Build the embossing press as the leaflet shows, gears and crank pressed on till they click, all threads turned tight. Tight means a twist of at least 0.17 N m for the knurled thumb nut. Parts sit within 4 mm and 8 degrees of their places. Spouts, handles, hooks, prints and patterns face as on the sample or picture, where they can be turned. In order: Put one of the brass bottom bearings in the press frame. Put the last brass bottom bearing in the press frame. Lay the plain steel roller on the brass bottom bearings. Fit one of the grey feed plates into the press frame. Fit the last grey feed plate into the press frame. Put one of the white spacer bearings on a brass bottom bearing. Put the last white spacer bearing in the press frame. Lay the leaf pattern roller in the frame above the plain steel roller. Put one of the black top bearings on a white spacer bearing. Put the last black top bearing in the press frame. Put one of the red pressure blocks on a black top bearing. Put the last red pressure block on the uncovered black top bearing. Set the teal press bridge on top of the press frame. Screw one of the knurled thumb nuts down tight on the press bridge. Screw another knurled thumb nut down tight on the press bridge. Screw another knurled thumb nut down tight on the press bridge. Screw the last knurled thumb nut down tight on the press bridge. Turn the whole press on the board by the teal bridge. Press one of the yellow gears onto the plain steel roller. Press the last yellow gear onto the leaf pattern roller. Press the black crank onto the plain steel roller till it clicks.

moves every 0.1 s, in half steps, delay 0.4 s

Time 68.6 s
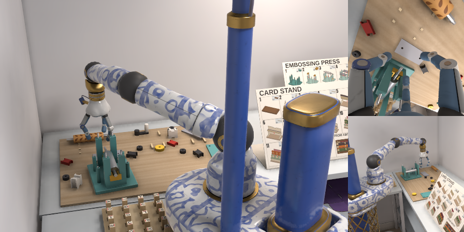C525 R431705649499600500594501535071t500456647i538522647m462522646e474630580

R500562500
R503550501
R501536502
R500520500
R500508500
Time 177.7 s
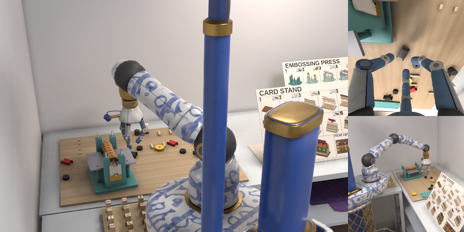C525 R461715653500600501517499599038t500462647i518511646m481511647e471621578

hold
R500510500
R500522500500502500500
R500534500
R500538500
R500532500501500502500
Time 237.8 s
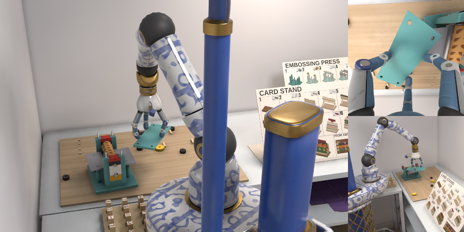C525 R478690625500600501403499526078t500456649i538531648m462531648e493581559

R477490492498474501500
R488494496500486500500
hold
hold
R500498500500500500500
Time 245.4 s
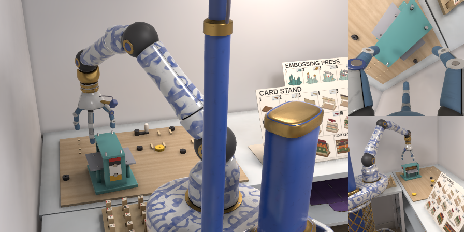C525 R431682612500600500422500438119t500431647i558534647m442534647e482587555

R440552498501454502500t500508500i490494500m510494500
R466546499501472502500t500508500i490494500m510494500
R487534499501488502500t500509500i490494500m510494500
R497520499t500509500i489494500m510494500
R500508500t500510500i489494500m511494500
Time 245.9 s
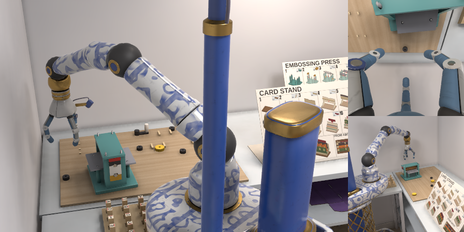C525 R407690610500600500477499403090t500441647i544525647m457525647e470603562

Rt500512500i489494500m510494500
Rt500512500i495497500m505497500
Rt500513500i496498500m504498500
R500500500t500510500m501500500
Rt500511496i484491494m516491494
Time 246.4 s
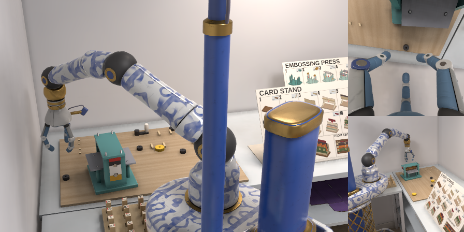C525 R404696610499600500486500401057t500456647i528516647m472516647e467609564

Rt500503500i499499500m501499500
Rt500507498i493496497m507496497
Rt500500501i506504502m494504502
R500502500
R500514500t500498501m495503502
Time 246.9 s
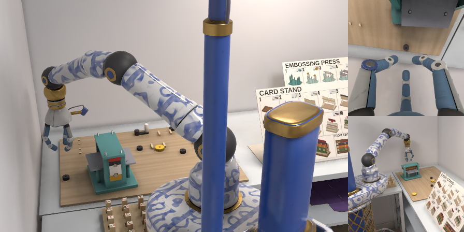C525 R404696610499600500486500401028t500474645i517510645m483510645e467609564

R500532500
R500550500
R500562500498498501500
R498566501
R500568500
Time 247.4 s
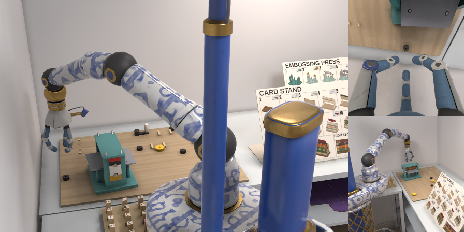C525 R404698610499600500486500401034t500474646i521513646m479513646e467610564

R500568500
R500564500
R500550500
R500536500
R500520500
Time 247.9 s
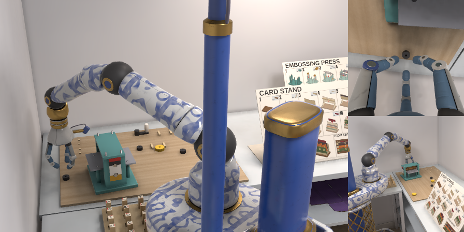C525 R404716610499600499486499401035t500474646i522513646m478513646e464618566

R500508500
hold
hold
hold
hold
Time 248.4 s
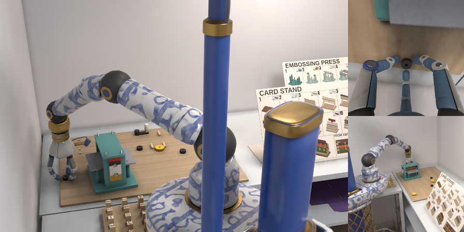C525 R404727610499600499486499401035t500474646i522513646m478513646e462625568

hold
Rt500504500i497498500m504498500
hold
Rt500505500i496498500m504497500
Rt500504500i496498500m504497500
Rt500504500i496498500m504497500
Rt500504500i496498500m504498500
Rt500501500i500499500m501500500
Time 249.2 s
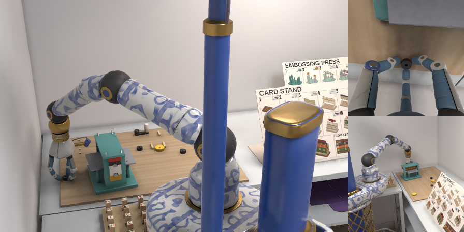C525 R404727610499600499486499401029t500478646i520512646m481511646e462625568

Rt500505498i494496497m507496497
Rt500509495i487492493m513492493
Rt500513493i483491490m516490490
R502492499t500512494i484491491
R502476499
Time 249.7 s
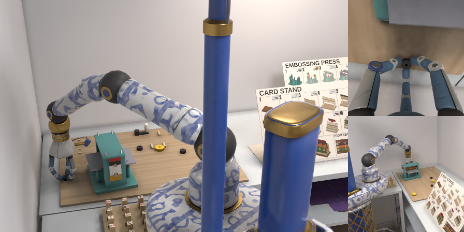C525 R404727610499600499486499401023t500481647i517510647m484510647e462625568

R505456497t500511495m514492492
R513438491e510448483
R520424486
R523412484
R526408485
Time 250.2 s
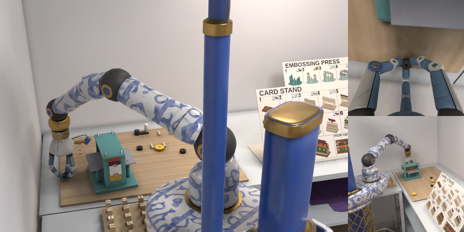C525 R404723610499600499486499401019t500482646i516509646m486508646e463623568

R526404482
R525410483
R521420485
R516436489
R513454491
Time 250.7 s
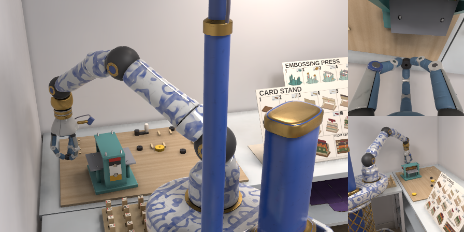C525 R410701606498600500486500401019t500482646i516509646m486508646e469605562

R508472494
R503486498
hold
hold
hold
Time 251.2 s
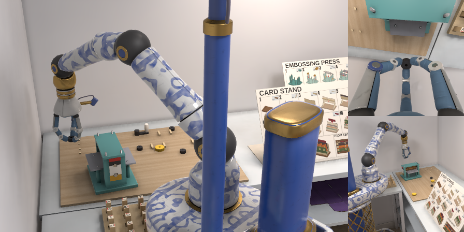C525 R415683603498600500486500401019t500482646i516509646m486508646e476592557

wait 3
B499496500
B498487501
B496476501
B495472501
Ri484492492m513491493 B496477501
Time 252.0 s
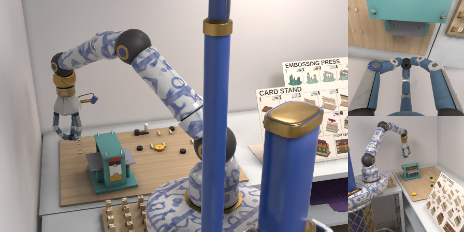C525 R415682603499600499486499401019t500482646i516509646m486508646e477592557

B498488500
R496500498 B498491500
B496482500
B494471500
B493468500
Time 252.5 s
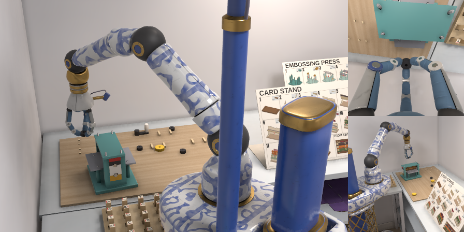C525 R424682609499600499487499401019t500482646i516509646m485508646e486592564

B494474500
B496486500
B499495493
B501495479
B502489462
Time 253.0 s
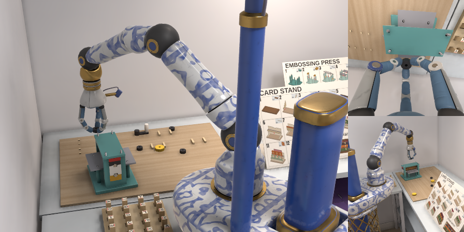C525 R435682617499600499487499401019t500482646i516510646m485508646e495592570

B502483448
B503480440
B503480438
B502482443
B501486453
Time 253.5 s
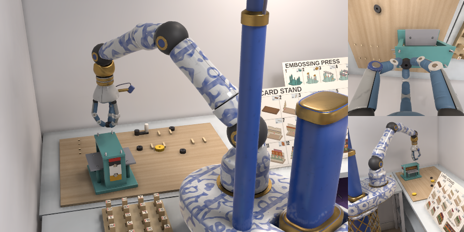C525 R446682630499600500479500402019t500482646i516510646m485508646e503592578

Ri485491491m514492492 B501490468
B501496485
hold
hold
hold
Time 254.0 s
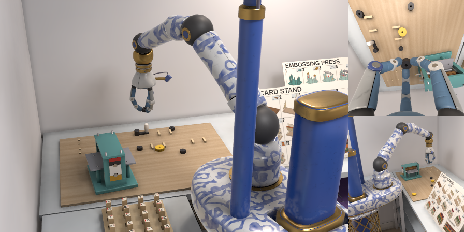C525 R476682660499600500459499409019t500482646i516510646m485508646e521592597

hold
hold
hold
R490498492500490500500
R475498481500478500500
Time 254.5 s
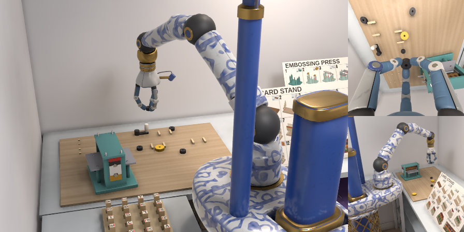C525 R477682661499600500458499409019t500482646i516509646m485508646e523592599

R457500469500462500500
R444502458500448500500
R430504448500436500500
R423506441500430500500
R419506439500428500500
R419504442500428500500
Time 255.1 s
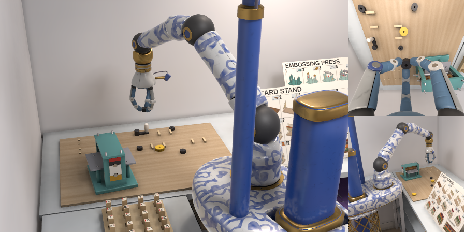C525 R472682657499600500473499404019t500482646i516509646m485508646e522592599

R420506441498428501500
R420506441499428503500
R426504446501434502500
R438504453500444500500
R460512470498462501500
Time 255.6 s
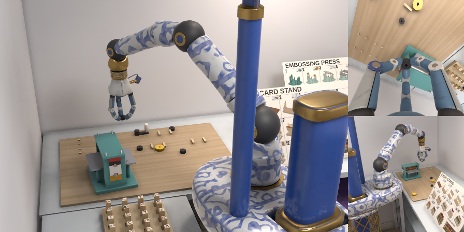C525 R451683642500600500538500407019t500482646i516509646m485508646e514597596

R480516485499480503500
R494512495
R498506497500498500500
hold
hold
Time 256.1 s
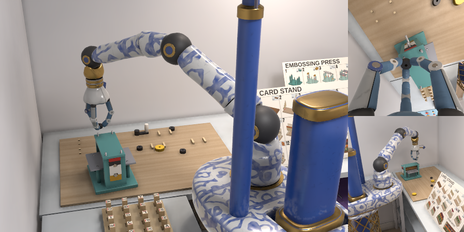C525 R434686628500600499581500442019t500482646i516509646m485508646e505605594

hold
hold
hold
R501506502
R502514503
R501516502e497502495
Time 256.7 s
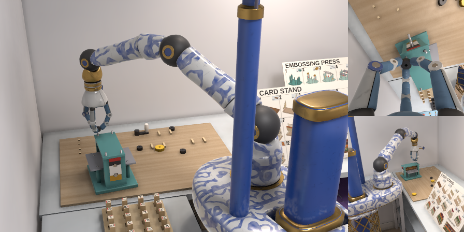C525 R433687627499600499583500445019t500482646i516509646m485508646e505606594

R500512500
R500506500
hold
R501500502501500502500
hold
hold
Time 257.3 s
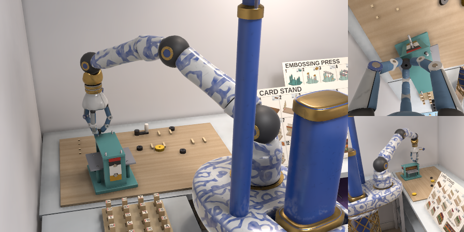C525 R433690628499600499583500445019t500482646i516509646m485508646e504607594

R500502500
R500506500
hold
Rt501511495i486491493m515492492
hold
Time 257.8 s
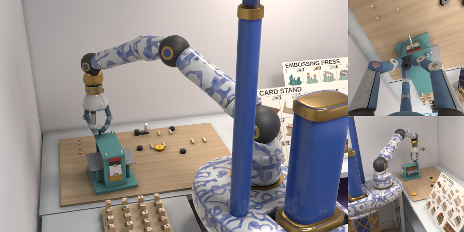C525 R433691628499600500583501445019t500482646i516509646m485508646e504606594

hold
R500500500500528500500
R500500500500560500500
R501500502500584500500t501511495i484493492m514490492
R501500502500600500500
R501500502500608500500
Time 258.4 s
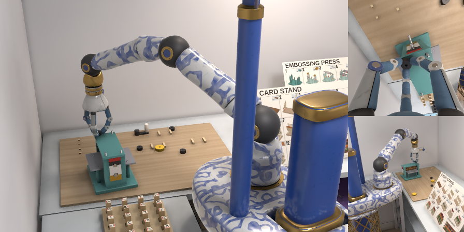C525 R433692628499600500583501445019t500482646i516509646m485509646e504607594

R500500500500610500500
R500500500499612498500
R500500500499610498500
R501500502500610500500t501511495i483494492m513489492e487502477
R500500500500610500500
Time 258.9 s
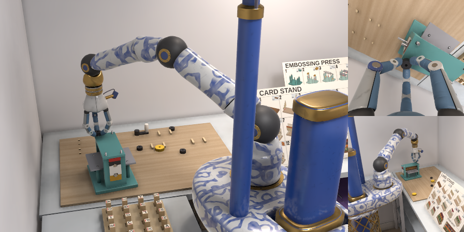C525 R433692628499600500518500402019t500482646i516508646m486509646e502606590

R500500500500610500500
R500500500500610500500
R500500500500610500500
R500500500500610500500
R500500500500610500500
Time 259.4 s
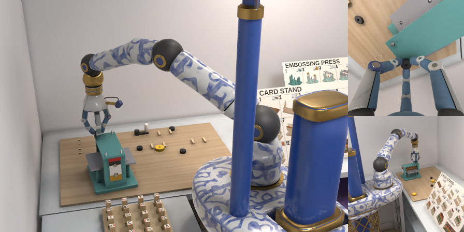C525 R433692628499600500424499436019t500482646i516508646m486509646e499607585

R500500500500610500500
R500500500500612500500e486508480
R500500500500612500500
R500500500500610500500
R500500500500610500500
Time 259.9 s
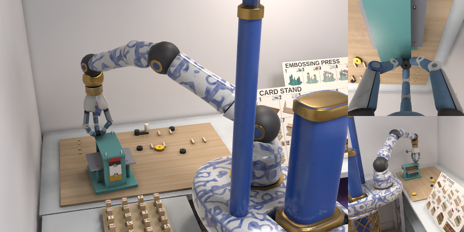C525 R433692628499600500406499534019t500482646i516508646m485508646e497608581

R500500500500610500500
R500500500500610500500
R500502500500610500500
R500502500500610500500e489514481
R500500500500610500500
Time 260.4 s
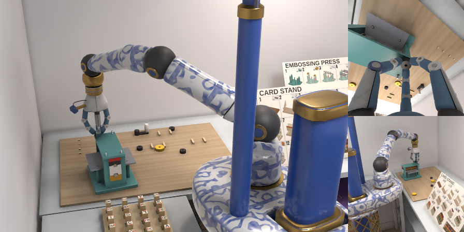C525 R433692628499600500483500599019t500482646i515509646m485508646e494610577

R499500498500612500500
R500500500502612499500
R500500500502610499500
R500502500500610500500
R500502500500608500500
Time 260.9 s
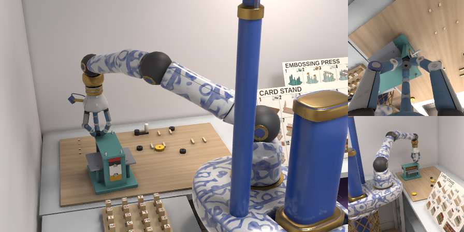C525 R433692628499600500577501564019t500482646i515509646m485508646e491613573

R498500501500596500500e490516490
R498500501500578500500
R500500500500546500500
hold
hold
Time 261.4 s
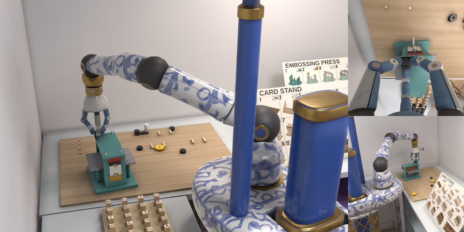C525 R433692628499600500594501465019t500482646i515509646m485508646e489616570

hold
R500500500500496500500t500506497i492497496m507495496
R500500500500488500500t500499500i499500500m501500500
R500500500500466500500i501500500m499500500
R500500500500442500500t500499500i501500500m499501500
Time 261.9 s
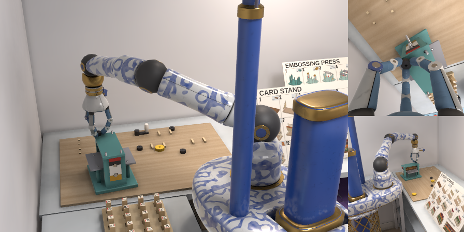C525 R433692628499600500574501433019t500482646i515509646m485508646e488617569

R500500500500418500500t500498500i502500500m499501500
R500500500500400500500
R501500502500394500500t500499500
R500500500500392500500e507492507
R500500500500390500500
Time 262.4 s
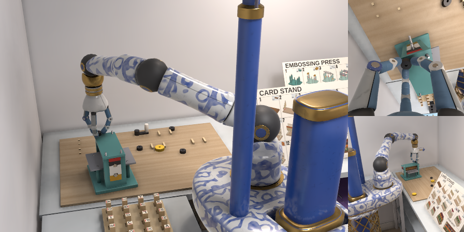C525 R433692628499600500589501454023t500481646i517511646m483509647e489617570

R500498500500390500500
R501498502500392500500
R500500500498392501500
R500500500498392501500e507492510
R500498500500390500500
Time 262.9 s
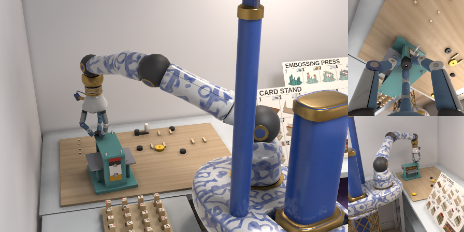C525 R433692628499600500587501550026t500479646i518510646m482510647e491614573

R502498499500390500500
R501500502500392500500
R501500502500392500500
R500498500500392500500t500499500i500501500m499501500
R502498499500392500500
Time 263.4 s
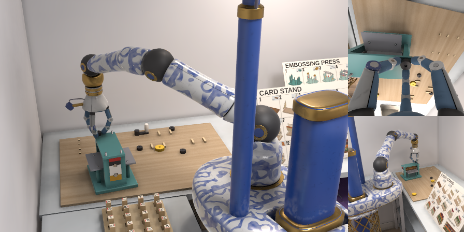C525 R433692628499600500501500600026t500479646i518510646m482510647e493611576

R500500500500392500500i501501500
R500500500500390500500m499501500e506498513
R500498500500390500500
R500498500500392500500
R500500500500392500500
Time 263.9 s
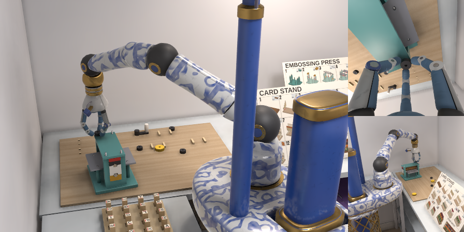C525 R433692628499600500415499552027t500478646i518511646m482510647e496608580

R500500500500392500500
R502500499500392500500
R502498499500392500500
R501498502500390500500e506500513
R499498503500390500500
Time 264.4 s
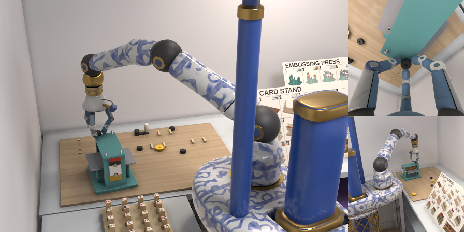C525 R433692628499600500412499453028t500478646i519511647m481511647e499607585

R499500498500392500500
R502500499500392500500
R502500499500396500500
R500500500500416500500
R500500500500436500500
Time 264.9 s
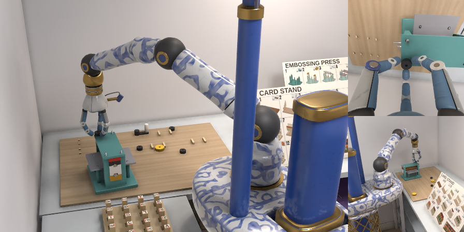C525 R433692628499600500496499400028t500478646i519511647m481511647e501607589

R500498500500446500500
R502500499500450500500e514504524
R502502499500454500500e528516551
R500502500500460500500e535532568
R500500500498464501500e536546573
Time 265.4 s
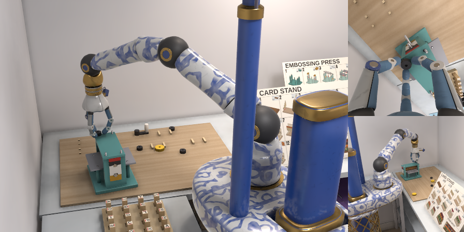C525 R433692628499600500573500432028t500478646i519511647m481511647e504607593

R499498498498464501500e532568575
R498496501501474502500e524562556
R498496504
hold
R499498498
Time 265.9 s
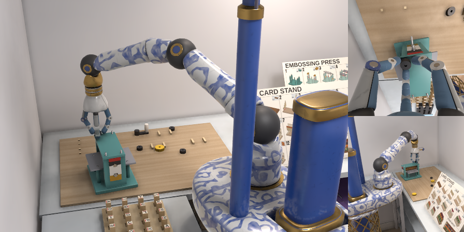C525 R433692628500600499595500467028t500478646i519511647m481511647e510614607

Rm501499500
R500500500t500504501i496497500m505497500
R499500498500504500500
R500500500500508500500t500504500i496497500m505497500
R500500500500512500500t500506500i498499500m500500499
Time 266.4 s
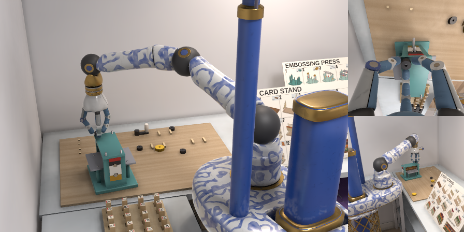C525 R433691628499600500598501479028t500478646i519511647m481511647e514621614

R500500500500528500500t500504498i496498498m506496497
R500500500500552500500t500509496i489494495m512493494
R502500499500578500500t500509495i487493493m514491493e499496498
R502500499500600500500
R500500500498612501500t500510495i486494493m513490493
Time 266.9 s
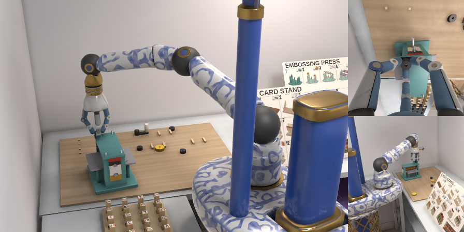C525 R433691628499600499596501473022t500482647i517509647m483510648e513621614

R500498500500614500500t500512495i484494492m515490492
R500498500500616500500t500513494i482493491m516489491
R500500500500616500500
R500498500500616500500e497492492
R500498500500616500500
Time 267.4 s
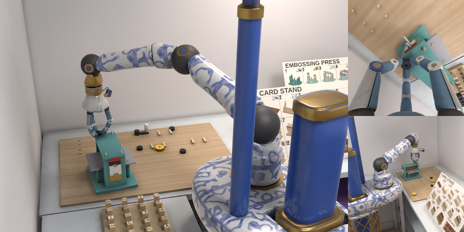C525 R433692628499600499550500413019t500483646i516508646m485510647e513619612

R500500500500616500500
R500498500500616500500
R500498500500614500500
R500500500500614500500
R499500498500616500500
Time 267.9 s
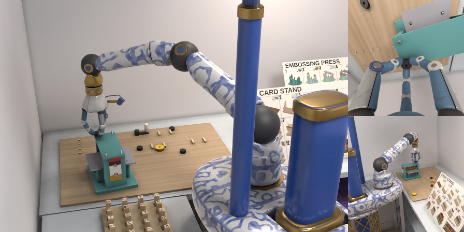C525 R433692628499600499445499416019t500483646i516508646m485510647e512615609

R499498498500616500500e495494489
R498498501500616500500
R498500501498616501500
R500500500501616502500i483494491m515489491
R500500500500614500500
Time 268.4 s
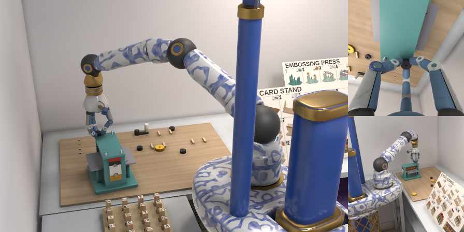C525 R433692628499600500401499510019t500483647i516508646m485509647e510612605

R500498500500616500500
R500498500500616500500
R500500500500614500500
R500500500500614500500e494494487
R500498500500616500500
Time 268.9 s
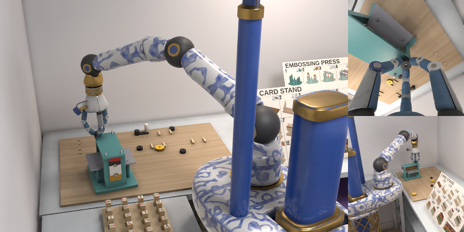C525 R433692628499600499464500593019t500483647i515508646m485509647e508610601

R500500500500616500500
R500500500502616499500
R500498500502616499500
R500500500500602500500
R500500500500582500500
